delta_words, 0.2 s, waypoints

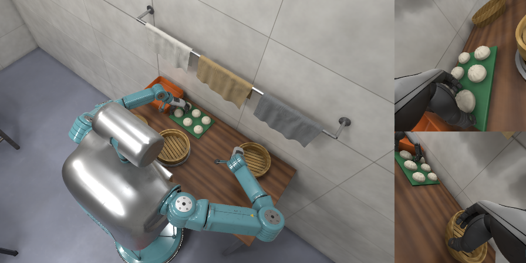R 254 1240 552, 0 100 0, 39 0 92, 36, tips 15 21 125, 21 72 125, 4 72 125. L -31 1339 897, 0 100 0, -98 0 -21, 69, tips 15 -5 125, 21 -89 125, 4 -89 125. Base. Camera 1372, 5 87 50, 100 -6 0

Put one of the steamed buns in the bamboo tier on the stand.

R right 0 open 1t500500500i500500500m500499500 L down 6 tipaway 0 open 1t500501500i500499500m500501500 B500500500
